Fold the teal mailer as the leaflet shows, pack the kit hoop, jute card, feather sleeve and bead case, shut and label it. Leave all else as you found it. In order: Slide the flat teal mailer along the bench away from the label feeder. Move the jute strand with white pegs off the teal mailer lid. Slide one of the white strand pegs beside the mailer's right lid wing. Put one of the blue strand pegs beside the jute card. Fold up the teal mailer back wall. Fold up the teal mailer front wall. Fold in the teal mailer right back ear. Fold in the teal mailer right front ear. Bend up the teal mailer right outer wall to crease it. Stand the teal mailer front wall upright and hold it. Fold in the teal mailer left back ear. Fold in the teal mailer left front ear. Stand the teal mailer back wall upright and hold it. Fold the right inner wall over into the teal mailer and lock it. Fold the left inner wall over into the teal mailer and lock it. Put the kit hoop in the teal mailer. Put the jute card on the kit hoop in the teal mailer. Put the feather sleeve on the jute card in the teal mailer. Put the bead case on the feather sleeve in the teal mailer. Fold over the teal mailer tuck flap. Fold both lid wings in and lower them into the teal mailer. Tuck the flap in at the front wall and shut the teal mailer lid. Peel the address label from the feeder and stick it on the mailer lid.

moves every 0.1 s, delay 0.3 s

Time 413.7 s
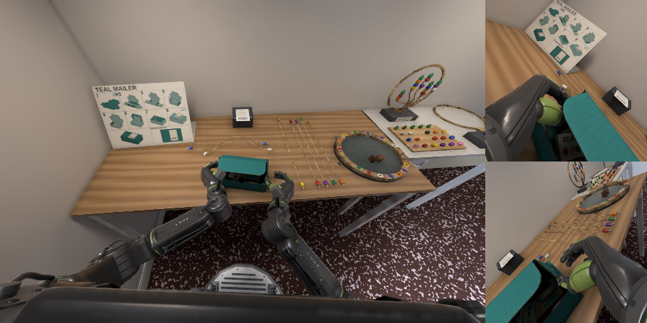C550 R533628342464545582592503539023t515528624i524566625m506566625r490540566l479539560e572629237 L478633358533540586593500464000t514461624i524447625m507447625r490457556l478458551e423621269 E502550

R512487505490493490500
R506489506496488489500t500497500
R501490507500485488500e525493513
R499490507501485488500e526491513
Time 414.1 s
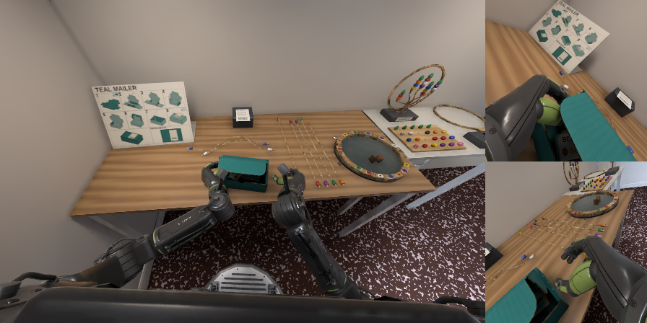C550 R540624343469565569592501540044t515517624i524576625m506576625r490540566l479539560e573628246 L479633358533540586594500465000t514461624i524447625m507447625r490457556l478458551e424621268 E502550

R499490507501485489500
R499490506501484489500
R499490506501484489500
R499490507501485489500
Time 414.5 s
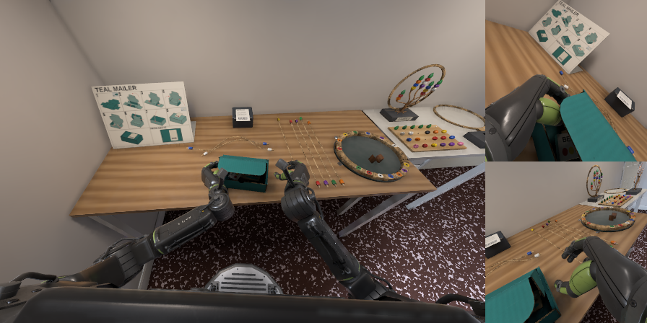C550 R540620346466570562579486559045t515516624i524577625m506577625r490540566l479539560e583625251 L478633358533540586594500465000t514461624i524447625m507447625r490457556l478458551e424621268 E502550

R499491507501485489500
R499491507501484489500
R499490506501484489500e525482514
R499490506501485489500e524481514
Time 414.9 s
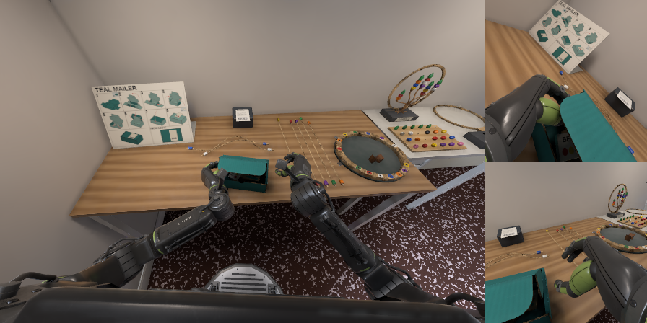C550 R539617348465575556563475573045t515516624i524577625m506577625r490540566l479539560e591621255 L478633358533540586594500465000t514461624i524447625m507447625r490457556l478458551e424621268 E502550

R499490507501485489500
R498490507501485489500 Lt500491497
R498491506501484489500
R497491506501484489500
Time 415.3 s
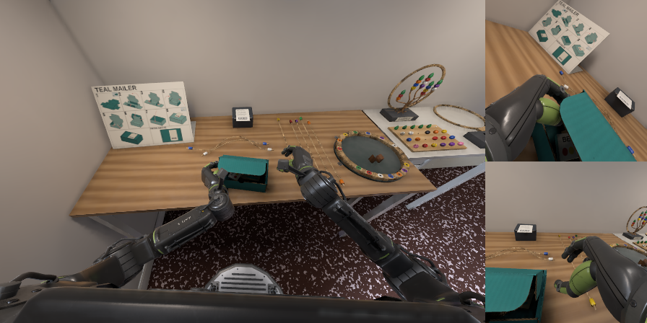C550 R539613352466580548536464586045t515516624i524577625m506577625r490540566l479539560e602612262 L478633358532540586594500465000t514461624i524447625m507447625r490457556l478458551e424621268 E502550

R494490505500485489500
R489489504499486488500
R479490501497487488500
R466490497494489487500
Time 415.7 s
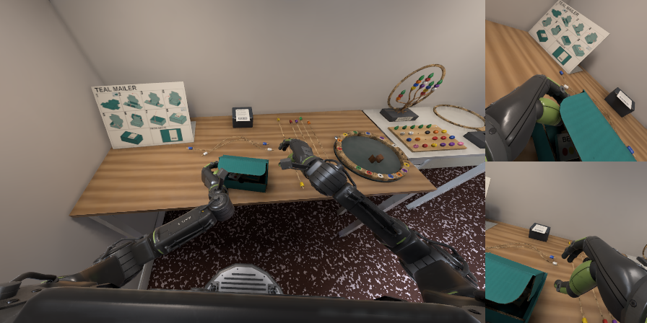C550 R538609354469585542509459591045t515516624i524577625m506577625r490540566l479539560e609603268 L478633358532540586594500465000t514461624i524447625m507447625r490457556l478458551e423621268 E502550

R455490493492492487500e467493546
R448491491491494487500e455492549
R445491489491495487500e446491547
R444492489491496487500e440488543
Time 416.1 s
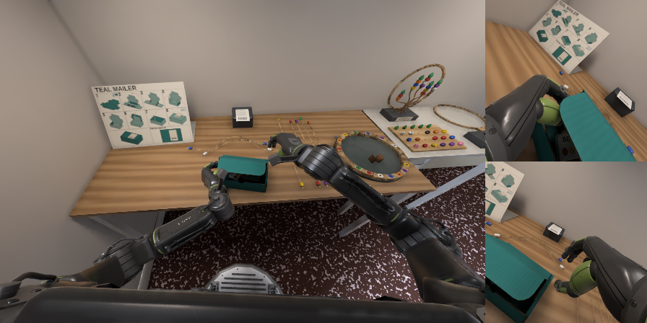C550 R525606353480593530487467593045t515516624i524577625m506577625r490540566l479539560e601599284 L478633358532540586594500465000t514461624i524447625m507447625r490457556l478458551e423621268 E502550

R459493491493497491500 Lt501491497m499505497
R482496495
R498499498499500499500
hold
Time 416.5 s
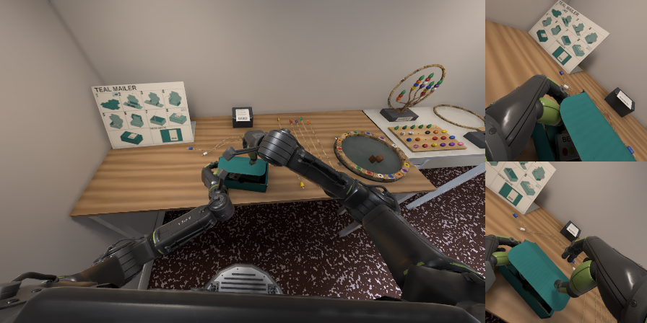C550 R504603349495598518477482596045t515516624i524577625m506577625r490540566l479539560e579595300 L479633358533540586594500465000t514462624i524447625m506448625r490457556l478458551e424621268 E502550

hold
R500503500
R499510500
R500515500500501500500
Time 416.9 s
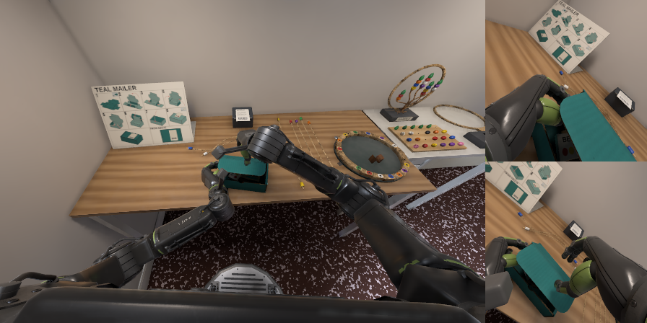C550 R503603348496599517476483596045t515516624i524577625m506577625r490540566l479539560e577594301 L478633358532540586594500465000t515462624i524447625m506448625r490457556l478458551e424621268 E502550

R500516500
R500516500500502501500
R499516500 Li499504499
R500512499 Lt500496499i499502499m500502499
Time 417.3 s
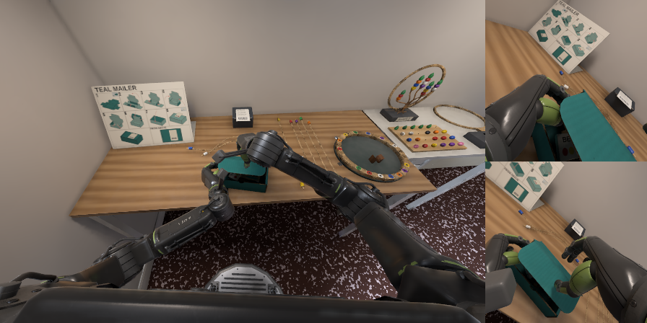C550 R503609349497599517477483596045t515516624i524577625m506577625r490540566l479539560e578597299 L479633358533540586594500465000t515462624i524447625m506448625r490457556l478458551e424621268 E502550

R500505499 Lt500501500i500499500m500499500
Lt500502500i500498500m500498500
Lt500504500i500496500m500496500
Lt500509500i501490500m500489500r500501502l500501502
